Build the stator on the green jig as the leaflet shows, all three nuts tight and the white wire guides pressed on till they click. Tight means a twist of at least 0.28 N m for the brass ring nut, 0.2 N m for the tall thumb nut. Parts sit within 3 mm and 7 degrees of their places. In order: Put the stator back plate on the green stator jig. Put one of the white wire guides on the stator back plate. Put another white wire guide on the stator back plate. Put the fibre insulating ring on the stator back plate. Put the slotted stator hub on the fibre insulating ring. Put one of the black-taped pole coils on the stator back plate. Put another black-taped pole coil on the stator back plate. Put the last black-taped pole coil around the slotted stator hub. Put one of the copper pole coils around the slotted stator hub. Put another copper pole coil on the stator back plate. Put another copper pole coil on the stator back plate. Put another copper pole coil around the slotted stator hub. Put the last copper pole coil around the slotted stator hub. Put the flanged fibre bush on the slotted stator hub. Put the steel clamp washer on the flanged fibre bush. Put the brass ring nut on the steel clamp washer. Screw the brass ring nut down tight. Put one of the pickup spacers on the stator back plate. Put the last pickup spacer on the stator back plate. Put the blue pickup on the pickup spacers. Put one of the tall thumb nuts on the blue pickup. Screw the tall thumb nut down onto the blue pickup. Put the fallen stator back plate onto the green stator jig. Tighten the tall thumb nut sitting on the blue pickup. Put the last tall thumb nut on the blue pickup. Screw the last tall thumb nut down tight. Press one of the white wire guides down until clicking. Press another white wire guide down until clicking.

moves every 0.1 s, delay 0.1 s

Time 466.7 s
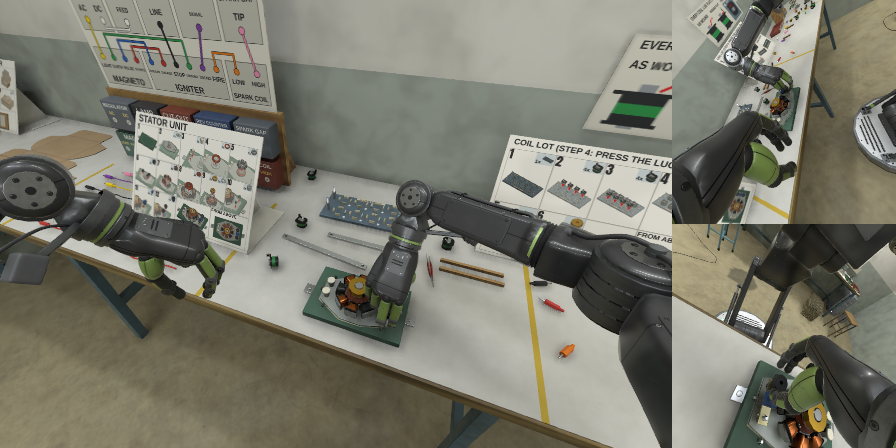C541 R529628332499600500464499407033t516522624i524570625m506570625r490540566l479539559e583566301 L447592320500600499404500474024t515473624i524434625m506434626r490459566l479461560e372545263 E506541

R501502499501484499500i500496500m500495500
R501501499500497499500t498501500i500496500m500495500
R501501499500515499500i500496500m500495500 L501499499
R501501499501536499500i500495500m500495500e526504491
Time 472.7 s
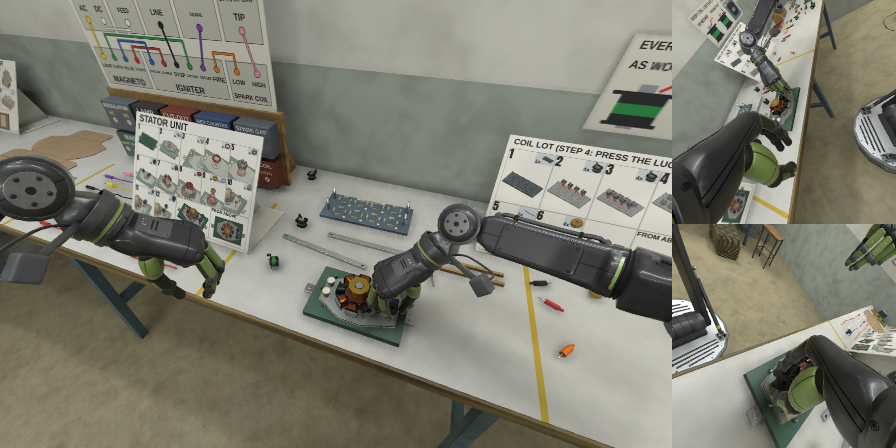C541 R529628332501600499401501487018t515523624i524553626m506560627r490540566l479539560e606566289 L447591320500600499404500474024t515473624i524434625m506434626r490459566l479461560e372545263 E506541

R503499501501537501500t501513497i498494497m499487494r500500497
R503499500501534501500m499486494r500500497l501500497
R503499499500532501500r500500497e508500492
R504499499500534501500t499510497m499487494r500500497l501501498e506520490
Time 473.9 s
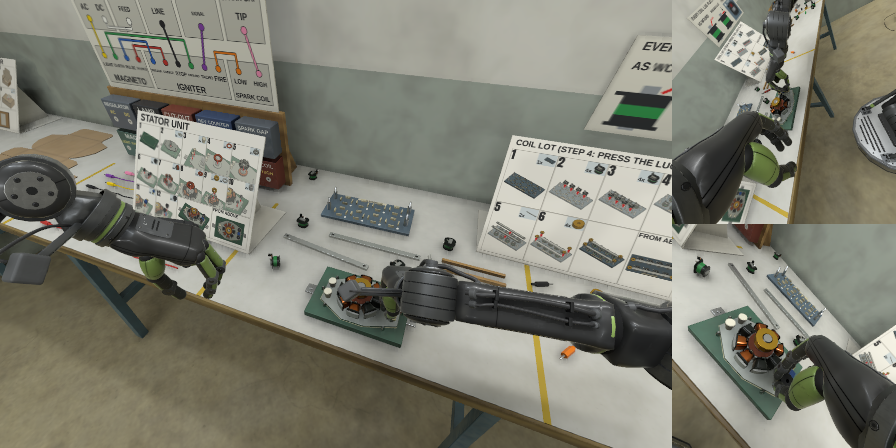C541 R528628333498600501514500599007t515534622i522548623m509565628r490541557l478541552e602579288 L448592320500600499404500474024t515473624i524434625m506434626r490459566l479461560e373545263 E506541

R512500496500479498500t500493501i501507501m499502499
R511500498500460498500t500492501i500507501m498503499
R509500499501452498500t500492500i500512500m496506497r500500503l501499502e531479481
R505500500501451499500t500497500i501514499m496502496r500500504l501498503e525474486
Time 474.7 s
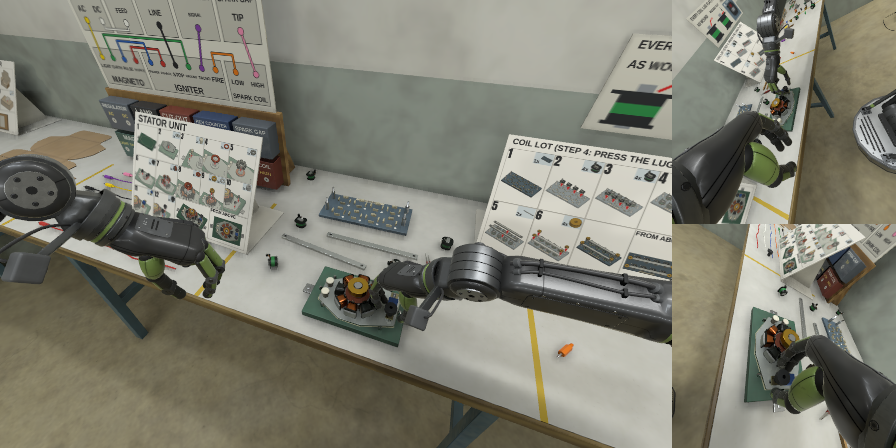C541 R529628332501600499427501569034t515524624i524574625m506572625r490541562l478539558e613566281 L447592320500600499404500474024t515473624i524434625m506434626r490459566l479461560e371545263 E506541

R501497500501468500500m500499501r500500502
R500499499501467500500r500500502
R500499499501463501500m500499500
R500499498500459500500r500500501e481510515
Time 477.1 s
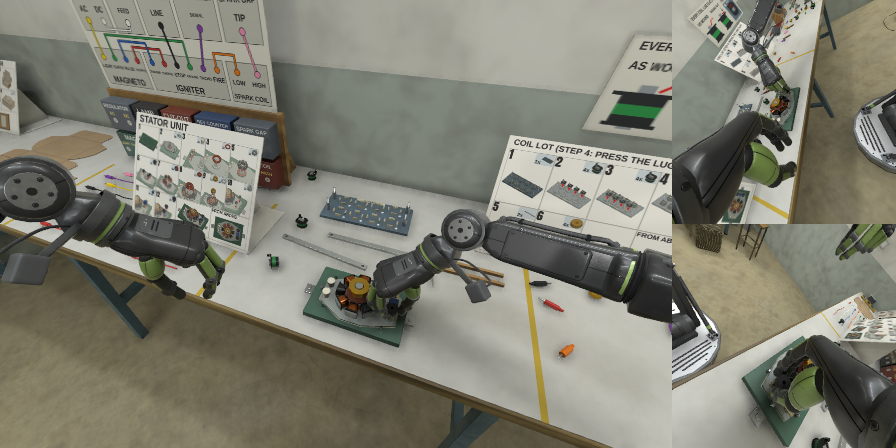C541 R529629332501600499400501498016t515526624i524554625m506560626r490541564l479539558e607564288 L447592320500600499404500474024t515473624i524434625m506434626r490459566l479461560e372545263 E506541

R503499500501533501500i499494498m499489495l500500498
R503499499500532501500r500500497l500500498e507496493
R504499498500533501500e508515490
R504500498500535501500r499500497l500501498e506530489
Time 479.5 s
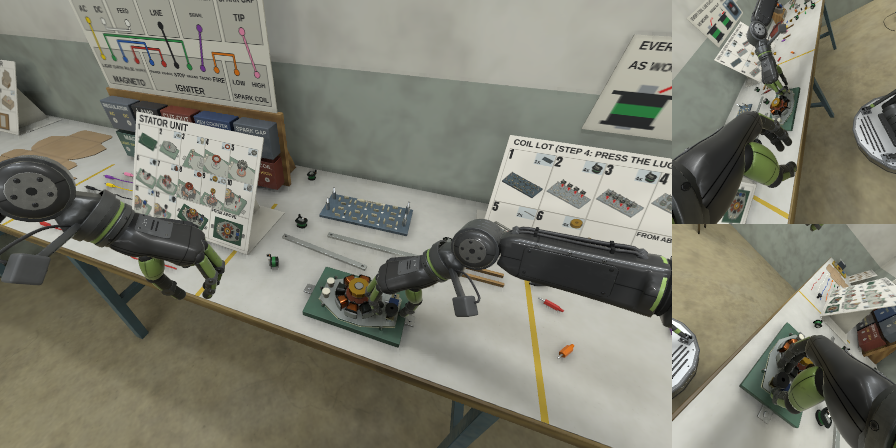C541 R529628333501600500401501516031t515524624i523570625m507570625r490540564l478540558e610563285 L447592320500600499404500474024t515473624i524434625m506434626r490459566l479461560e371546263 E506541

R500499498500453500500e470507522
R500500498501450500500l500499501
R500499498501448500500
R500500498500448499500e454497524
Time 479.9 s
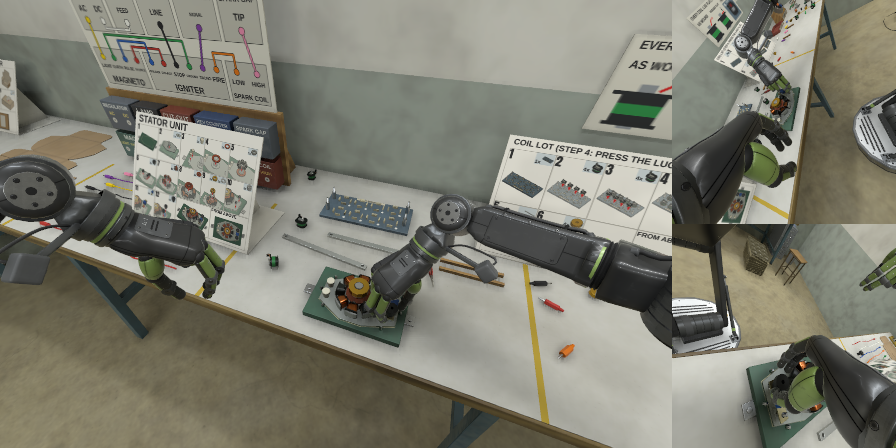C541 R529628332500600500415500448031t515524624i523570625m507570625r490540566l479539559e598567294 L447592320500600499404500474024t515473624i524434625m506434626r490459566l479461560e371545263 E506541

R500500498501448499500
R500499498501455499500t498502500
R500499498500474499500t497503500
Rt497504500
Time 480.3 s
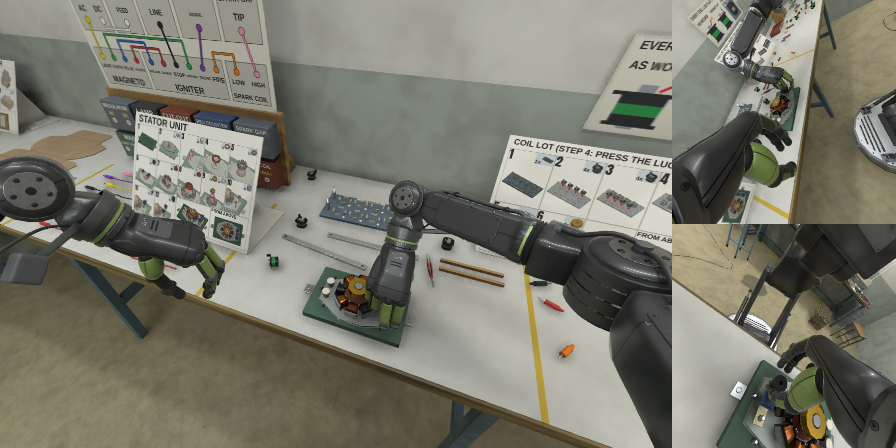C541 R529628331499600499472499404034t517521625i523570625m507570625r490540566l478539560e581566302 L447592320500600499404500474024t515473624i524434625m506434626r490459566l479461560e372545263 E506541

R502500499501499499500t497505499
R501500499t496506499
R500500499501498499500t498504499i500496500m500496500
R500502499501491499500t499502499
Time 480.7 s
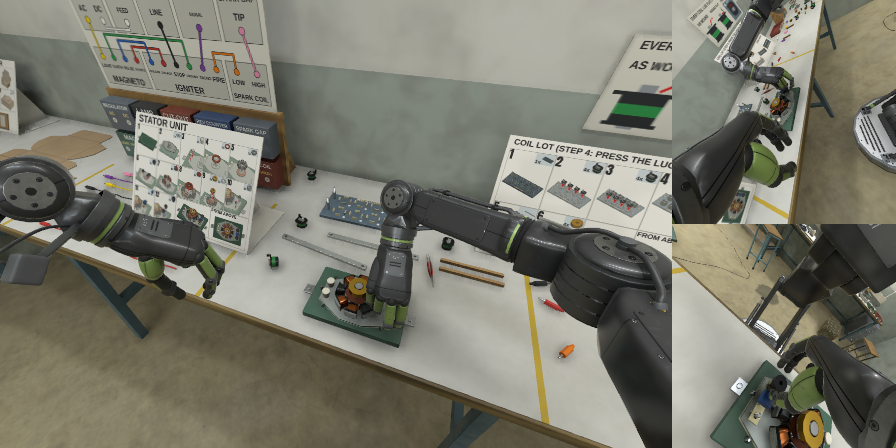C541 R530628332499600499479499402034t515521625i523570625m507570625r490540566l478539560e579566303 L447592320500600499404500474024t515473624i524434625m506434626r490459566l479461560e371545263 E506541

R500503499501487500500i500496500m500496500
R500502499501494500500t499501500i500496500m500496500
R500502499501509500500t498500500i500496500m500496500e504500500
R500502499500530500500t497500500i500496500m500496500
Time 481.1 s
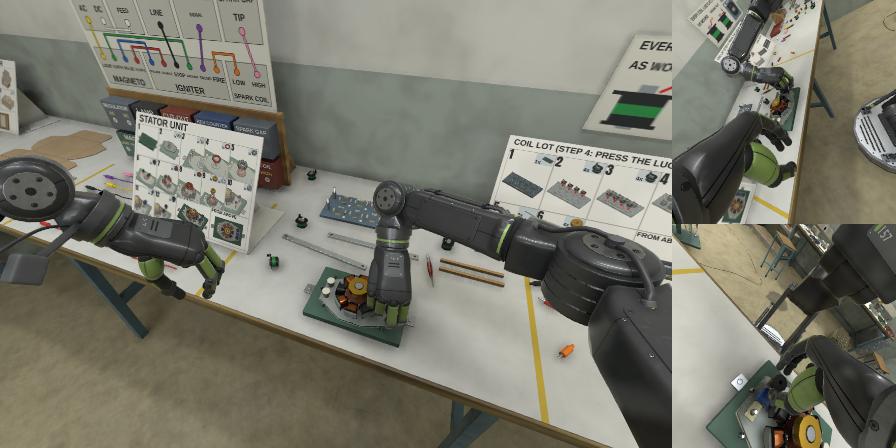C541 R530628332499600499491499400028t518521624i523565625m507565625r490540566l478539560e576566304 L447592320500600499404500474024t515473624i524434625m506434626r490459566l479461560e372546263 E506541

R501502499500547500500i500496500m500496500e536505487
R503502500500553500500i500496500m500496500
R503502500500555500500i500496500m500496500e546503477
R502501499500556500500i500496500m500495500
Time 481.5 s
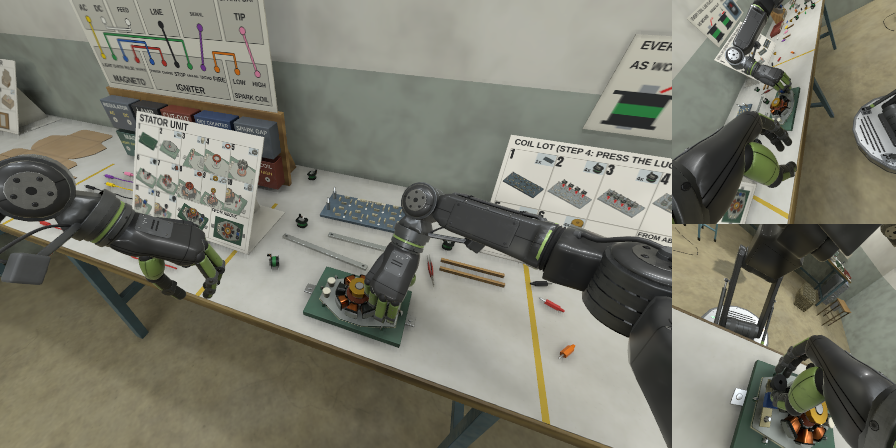C541 R529628332500600500437500423024t513521624i523560625m507559625r490540566l478539560e590567298 L447592320500600499404500474024t515473624i524434625m506434626r490459566l479461560e372545263 E506541

R502500500500554501500i500496500m499500500e540497474
R502499501500548502500i500496500m500500499
R502499501500544501500i500495500m500500499e526483482
R502499501501541501500t501505500i500499500m500496499
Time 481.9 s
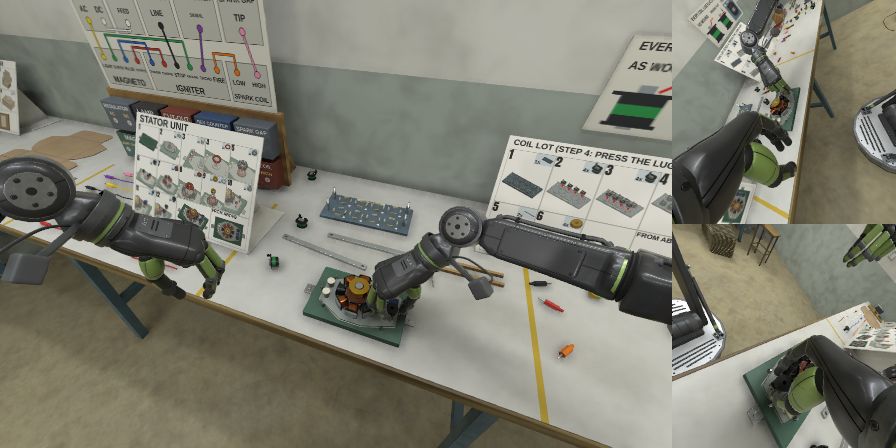C541 R529629332500600499401500490022t515521624i524555625m506562626r490540566l478539560e606566288 L447592320500600499404500474024t515473624i524434625m506434626r490459566l479461560e372545263 E506541

R502499501501536501500t501510498i499498498m499492497r500500498l501501498
R502499500501533501500t501515497i498495497m499489496r500500497l501500497
R503499499500532501500t501512497r500500497l501500497e507505492
R503498499500534501500r500500497l501500497e507524489
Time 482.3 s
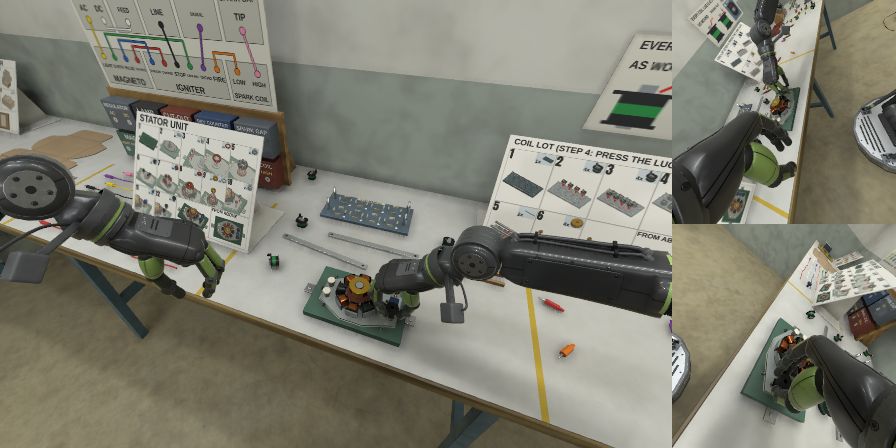C541 R529629332501600500410501544015t516528623i523554625m506562627r490540564l479539558e612559285 L447591320500600499404500474024t515473624i524434625m506434626r490459566l479461560e372545263 E506541

R504499500501536501500t500508498i499495498m499488495r500500497e502532491
R505499500501540500500m499487494r500500497l500500498e496527497
R506499499500546500500r500500497l500500498
R506500499500551500500t499506499i499494498m499487495l500500498
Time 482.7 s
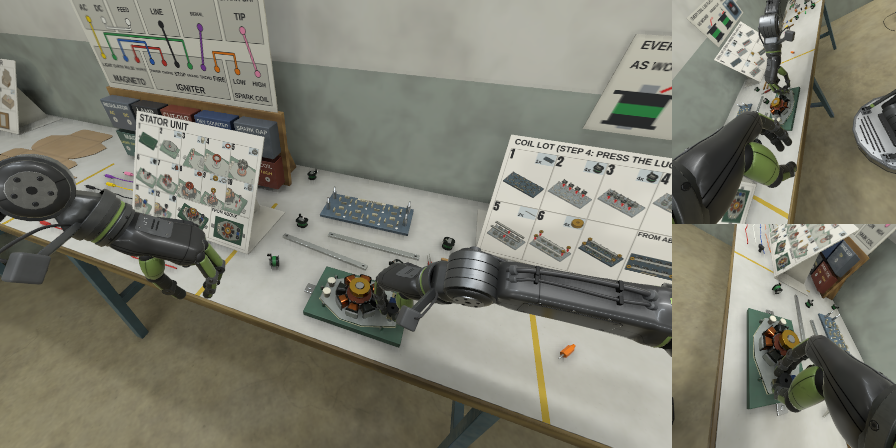C541 R529629332500600499445501584013t516531623i523554625m507564627r490540561l479539555e612570282 L447592320500600499404500474024t515473624i524434625m506434626r490459566l479461560e372545263 E506541

R507501499500554500500t500505499r500501497l500501498
R509501498500550499500t500502499i499497499m498490496r500501499e467518519
R511500497500529499500t500499500i500503501m499497499r500500501l500500501e481505512
R512500497500503498500t500495501i501506502m499500500e501497501
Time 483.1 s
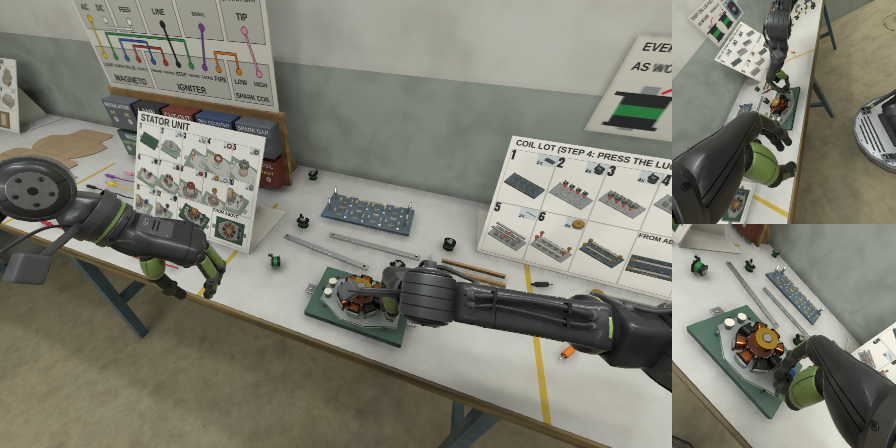C541 R528628333498600500515500599008t516535622i522549623m509566628r491540558l479540552e601579288 L448592320500600499404500474024t515473624i524434625m506434626r490459566l479461560e373545263 E506541

R512500497500477498500t500494501i501507501m499502499e521489489
R511500498501459498500t500493501i501509501m498504499e531484481
R509500499501451498500t500494501i501512500m495504498r500500502l500500502e531480480
R505499500501451499500i501514500m495501498l500500503e524475486
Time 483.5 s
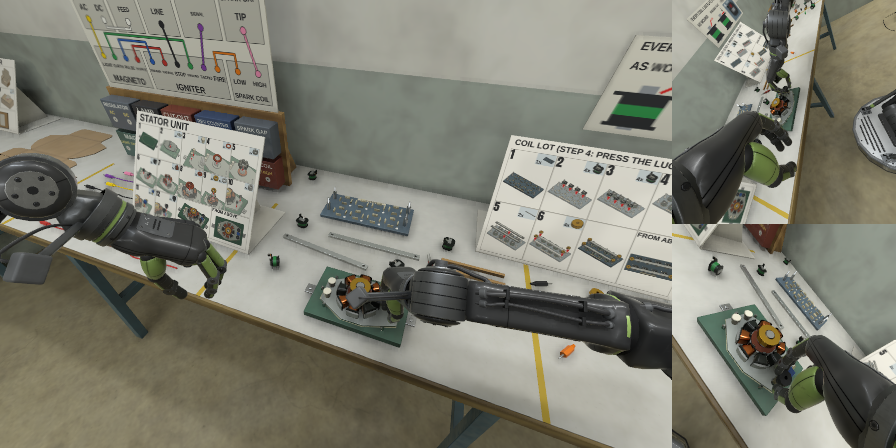C541 R529628332500600500486500599022t515529623i524559625m510571627r491540559l479540554e608575285 L448591320500600500404500474024t515473624i524434625m506434626r490459566l479461560e373545264 E506541

R502499500501456500500t500498501i499511499m497499498r500500502l500500503e514473494
R499498500501462501500m498498499r500500502l500500503
R498497499501465501500t500499500i499499500m500498499
R500497499501466501500i500496501m501498500r500500502l500500502
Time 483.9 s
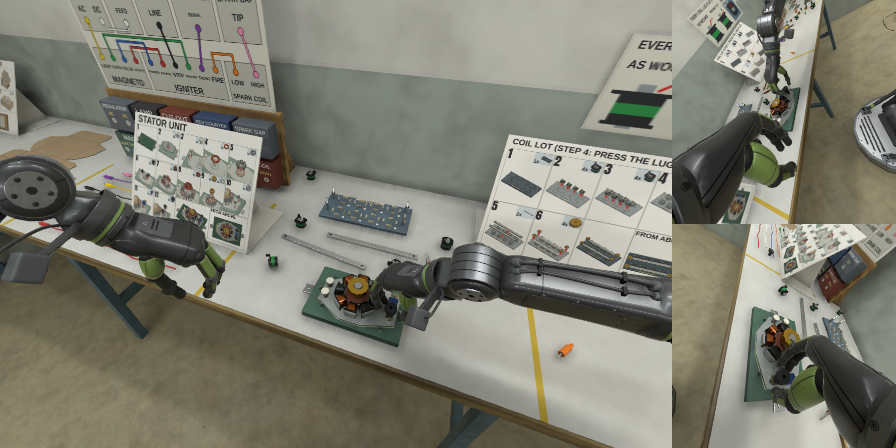C541 R529629332501600499427501568033t515524624i524574625m505572625r491540562l478539557e613565282 L447592320500600499404500473024t515473624i524434625m506434626r490459566l479461560e371545263 E506541

R501498499501467500500r500500502
R501499499501467500500
R500499498500463501500r499500502e487507511
R500499498500459501500
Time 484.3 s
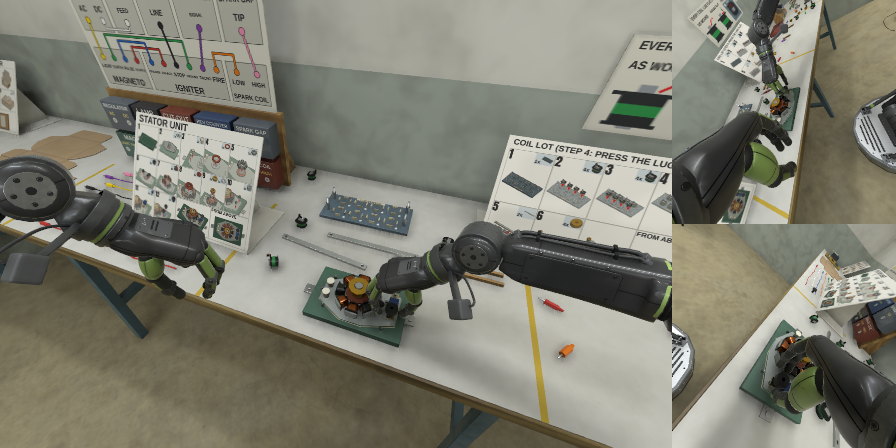C541 R529628332501600500403501524031t515524624i524570626m506570625r491540564l478539559e611564284 L447592320500600499404500473024t515473624i524434625m506434626r490459566l479461560e371545263 E506541

R500499498501456500500
R500500498501452499500
R500500498501449499500e460502526
R500500498500448499500
